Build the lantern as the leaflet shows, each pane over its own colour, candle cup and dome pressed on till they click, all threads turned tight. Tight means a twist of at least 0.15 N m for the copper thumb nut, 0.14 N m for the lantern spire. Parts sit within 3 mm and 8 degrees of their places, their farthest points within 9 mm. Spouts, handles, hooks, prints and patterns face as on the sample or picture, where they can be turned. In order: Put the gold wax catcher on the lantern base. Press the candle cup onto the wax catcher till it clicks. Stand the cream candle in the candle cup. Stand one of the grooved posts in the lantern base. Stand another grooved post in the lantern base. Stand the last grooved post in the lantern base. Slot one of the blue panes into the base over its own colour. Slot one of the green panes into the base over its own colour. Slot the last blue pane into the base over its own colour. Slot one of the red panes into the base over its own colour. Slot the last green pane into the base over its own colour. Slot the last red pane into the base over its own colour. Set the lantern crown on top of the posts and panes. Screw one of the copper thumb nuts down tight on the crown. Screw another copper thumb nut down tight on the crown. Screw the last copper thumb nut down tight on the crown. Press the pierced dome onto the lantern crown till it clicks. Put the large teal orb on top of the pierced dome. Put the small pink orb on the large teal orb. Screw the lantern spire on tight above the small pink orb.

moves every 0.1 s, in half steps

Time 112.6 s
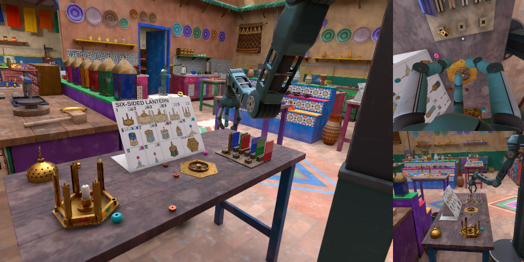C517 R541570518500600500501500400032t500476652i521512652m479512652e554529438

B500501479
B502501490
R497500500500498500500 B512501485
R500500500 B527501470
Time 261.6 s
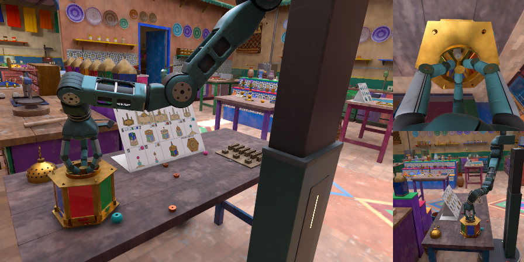C517 R420578408501600492531492405020t500484653i517510653m484509653e488519415

R501500499t500493499i504503499m496503499
Rt500489500i509505500m491505499
Ri507504501m492504500
Ri504502500m495503500
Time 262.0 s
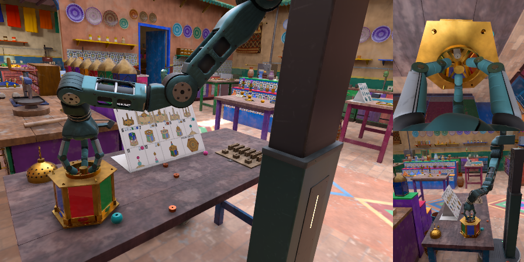C517 R420578408501600492531492405037t500473652i524514652m477513652e488519415

R500498500
R500488500
R500476500
R500456500
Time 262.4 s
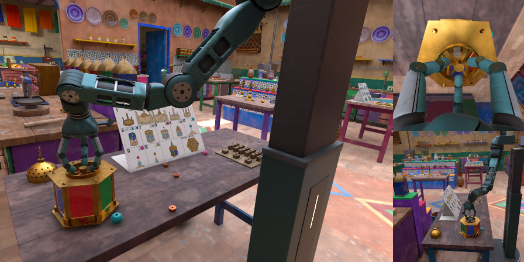C517 R420576408501600492531492405040t500472652i525514652m475514652e488519415

R504442504
R527448527500504500500
R554468551501508499500
R571486566501508499500
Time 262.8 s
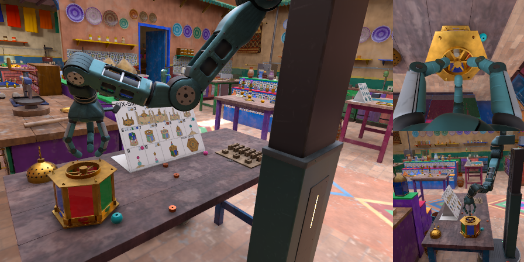C517 R426566413501600492528492404040t500472652i525514652m475514652e492522418

R577498573503510500500
R577508573504510499500
R576514571503510497500
R576518571503510497500
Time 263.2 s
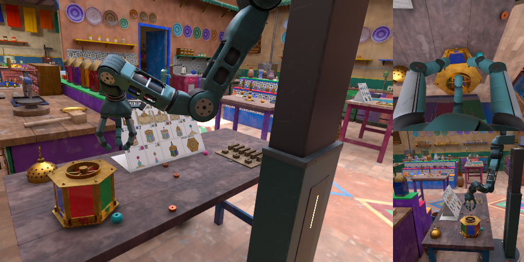C517 R442567429501600494522494403040t500472652i525514652m475514652e506531425

R575524570504510499500
R573530569504510499500
R573534569503510500500
R572538567503510500500
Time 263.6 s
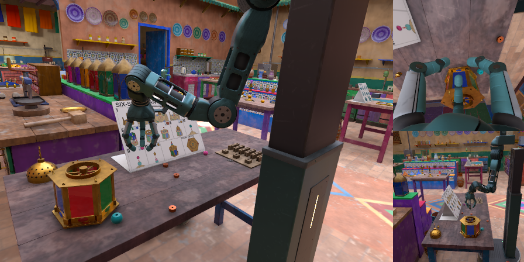C517 R458573444500600496514496401040t500472652i525514652m475514652e522536430

R571542566503510500500
R569548564504510499500
R568552563504510499500
R565554562503510500500
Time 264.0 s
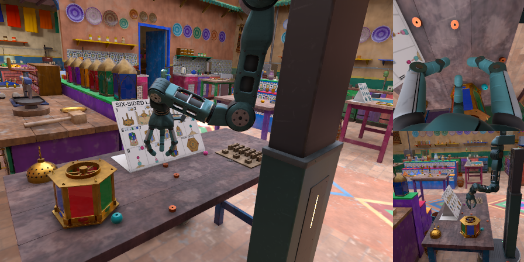C517 R472583457501600498507498400040t500472652i525514652m475514652e537537431

R562556560504510502500
R553560549506510500500
R539560534
R520548519
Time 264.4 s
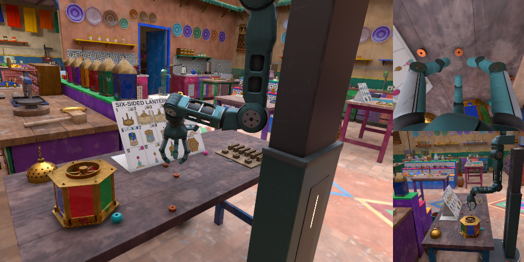C517 R484595468500600500501500400040t500472652i525514652m475514652e546537429

R507534507500502500500
R500518500
hold
hold
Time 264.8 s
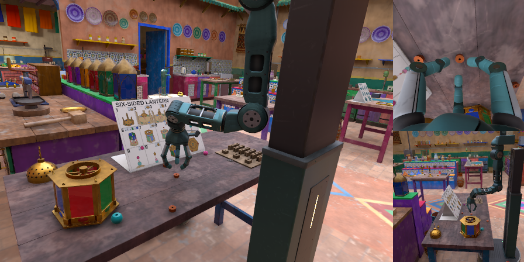C517 R484600469500600499500499400040t500472652i525514652m475514652e546537428

hold
R500508500
R500518500
R501530499
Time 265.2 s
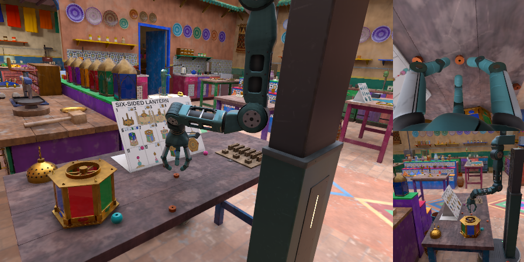C517 R485602469500600500500500400040t500472652i525514652m475514652e546537428

R501536499
R501536499
R500530500501500501500
R500522500
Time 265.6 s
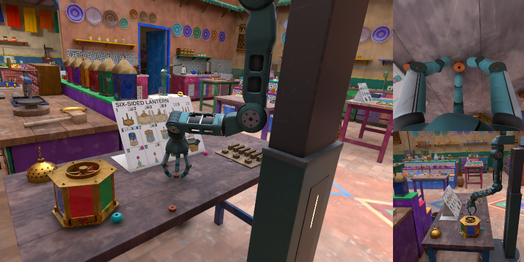C517 R485610469500600500500500400040t500472652i525514652m475514652e545537429

R499514501
R500508500
hold
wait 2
Rt500505500i497498500m504498500
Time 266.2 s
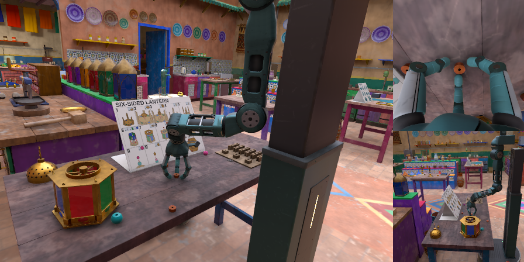C517 R485611469500600500500500400040t500472652i525514652m475514652e545537429

hold
Rt500505500i497498500m504498500
Rt500505500i497498500m504498500
Rt500505500i497498500m504498500
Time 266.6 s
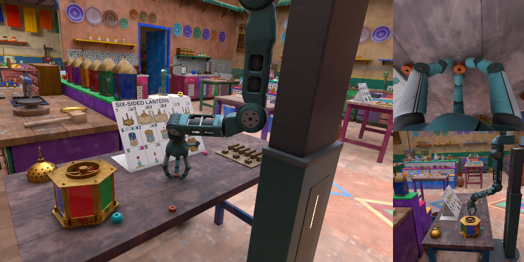C517 R485611469500600500500500400030t500478652i521512652m479512652e545537429

Rt500505500i497498500m504498500
Rt500505500i497498500m504498500
Rt500505500i497498500m504498500
Rt500505500i497498500m504498500
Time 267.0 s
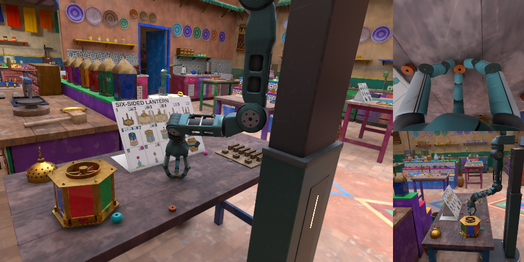C517 R485611469500600500500500400021t500484653i518510652m483510653e545537429

Rt500501499i499499499m502499499
Rt500504497i494497497m506497496
Rt500507496i490494495m510494494
Rt500509496i489494495m511494494
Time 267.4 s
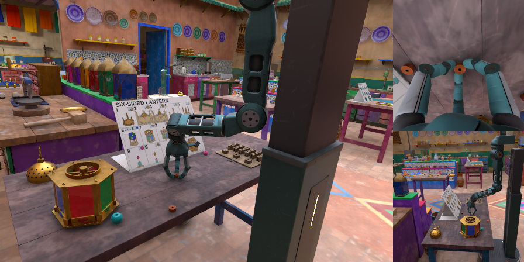C517 R485611469500600500500500400019t500485652i517510652m484509652e545537429

Rm510494495
hold
Rt500505498i493496497m507496497
hold
R500494500500498500500
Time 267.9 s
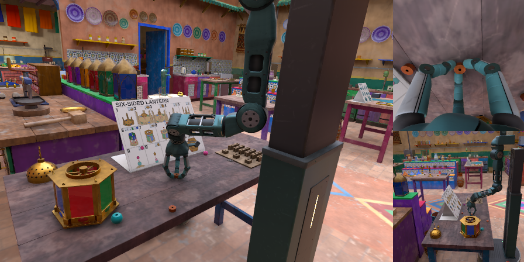C517 R485611469500600500500500400019t500485652i517510652m484509652e545537429

R500484500500496500500
R496470496500490500500
R489458483500480500500
R482452468501472499500
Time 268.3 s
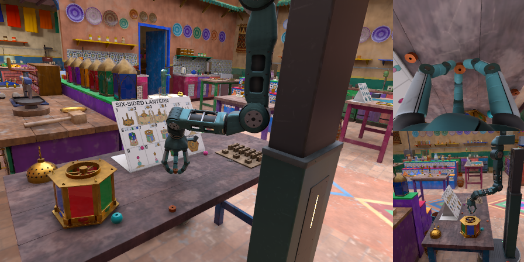C517 R483604466500600500511500401019t500485652i517510652m484509652e547537428

R472450455500466500500
R464448446500462500500
R462448443499462499500t500506497i492496496m508496496
R462450443499464499500t500507497i491495496m509495496
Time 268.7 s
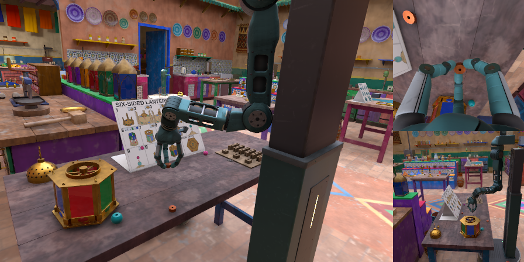C517 R476593455500600501537501407019t500485652i517510652m484509652e548537430

R460452442499462501500t500508496i490494495m511494495
R462454440499462501500
R463456439499462499500
R460458439499464499500t500505498i493496497m507497497
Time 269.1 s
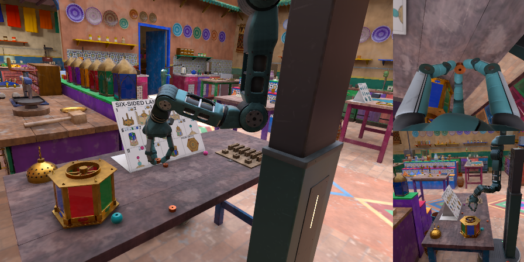C517 R468583442500600501561501421019t500485652i517510652m484509652e544537431

R459460437499464501500
R458462436499462501500
R458464436500462500500
R456468434499462499500
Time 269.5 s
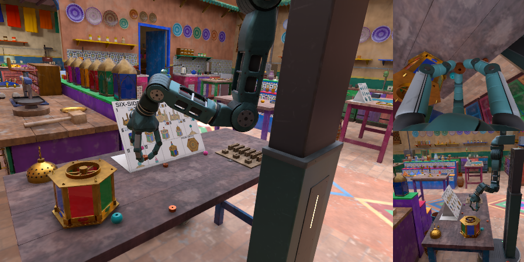C517 R459575428500600501580501441019t500485652i517510652m484509652e536537430

R458470433499462499500
R456472431499464501500
R455476433499464501500
R455480433499462501500
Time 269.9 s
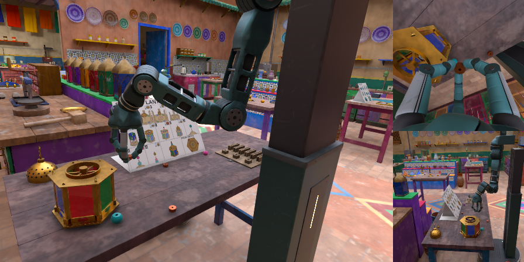C517 R449570414500600501594501465019t500485652i517510652m484509652e526536427

R455482430499462499500
R455486430499464499500
R454490428499464501500
R458496436499464501500t500506497i491495496m509496496
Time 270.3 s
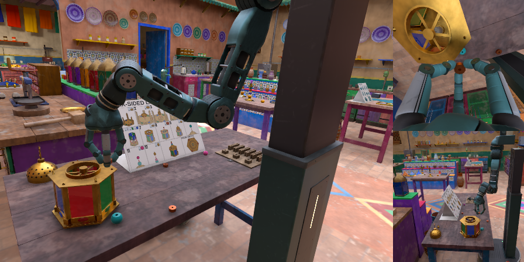C517 R440567399500600501600500492019t500485652i517510652m484509652e515533421

R466506447499466501500t500507496i490495495m510495495
R479514465499474501500i489494495m511495495
R491522484499484501500i489494495m511495495
R497518497500492500500t500506498i491495496m509496496
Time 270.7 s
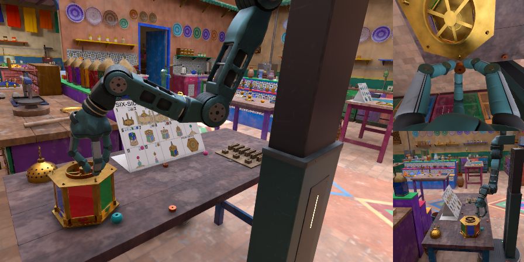C517 R436571392500600500600500508019t500485651i517510652m484509652e511532419

R501510501t500504499i493496497m507497497
R500502500499500501500m507497497
Rt500505498m507497497
Rm507497497
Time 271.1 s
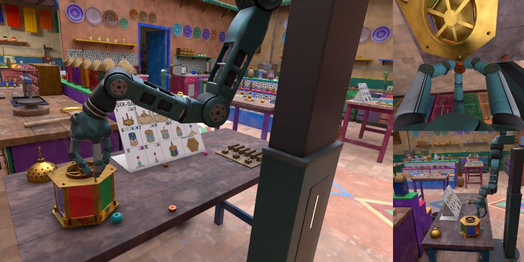C517 R436572392500600500600500509019t500484652i517510652m484509652e512532419

R498502504
R494510511
R492516512
R494516508
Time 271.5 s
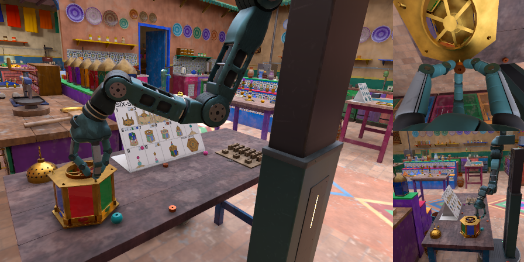C517 R434574394500600500600500509019t500484652i517510652m484509652e512532420

R497514503
R500514500
R500512500
R501512501
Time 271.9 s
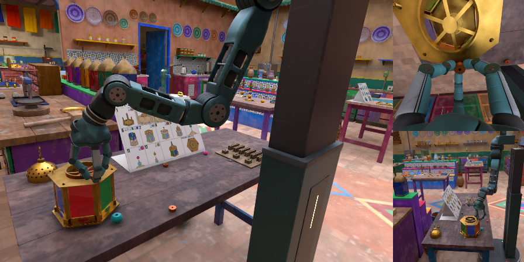C517 R434576394500600500600500509019t500484652i517510652m484509652e512532420

R501510501
hold
hold
R503496503t500504499i495497498m506498498
R504492504t500501499i498499499m502499499
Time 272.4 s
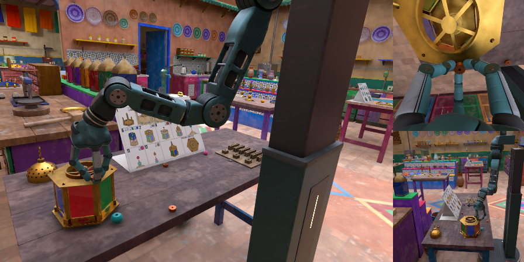C517 R434577394499600500600501509019t500484653i517510652m484509652e512532420

R504492504t500500499i501500500m499500500
R505494509t500500499i502501500
R514494528t500499499i502501500m499501499
R519496542t500499499i503502500m498501499
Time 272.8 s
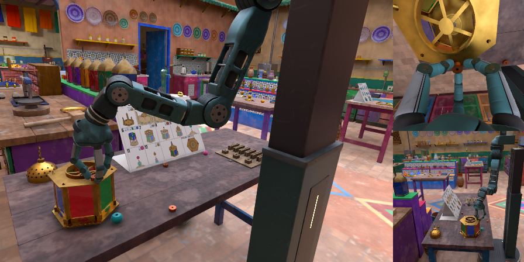C517 R435576396499600500600501509026t500480653i518510652m481511653e514533421

R500500521t500499499i504502500m498501499
R471500483t500497500i502501500
R451500467t500496500m499501500
R446498465
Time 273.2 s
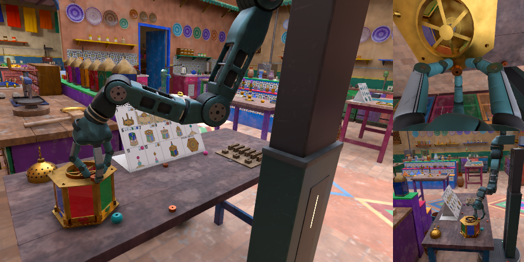C517 R432576396500600500600500509034t500477652i521512652m475515653e510532420

R484500474m505497499
R531500477500500500500
R558500477
R559500473i497498500
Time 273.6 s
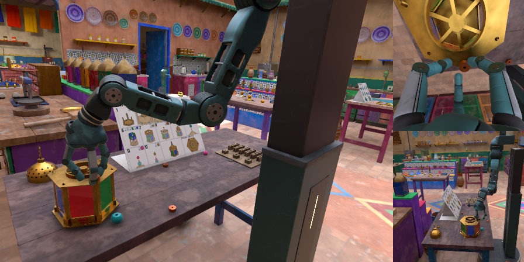C517 R432576392500600501600500509034t500476652i525515653m479512652e512532419

R533500500i494497499
R503502536
R490502558i499500500m499500500
R494504565t500502500
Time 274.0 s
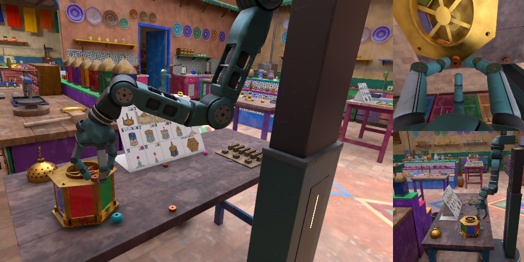C517 R437576395499600500600501509033t500472653i520512652m480512652e515533421

R487502531t500505499
R468498486t500502500
R452498465
R448500464
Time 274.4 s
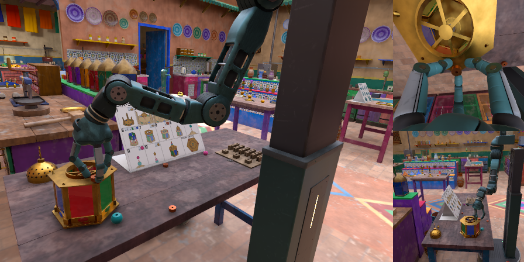C517 R433576396500600500600500509034t500477652i520512652m475515653e510532420

R480502472t500499500m505497499
R529502479
R558498480i501500500
R563498475
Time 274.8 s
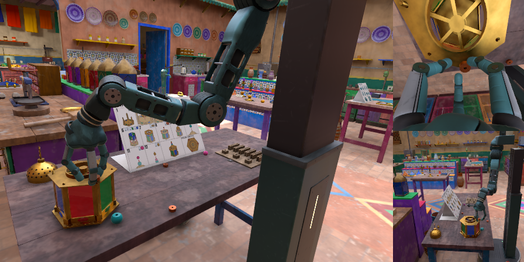C517 R432577392500600501600500509034t500476653i525514654m479512652e512532419

R534498499i495497498
R504502534
R489504556i499500500
R493506563
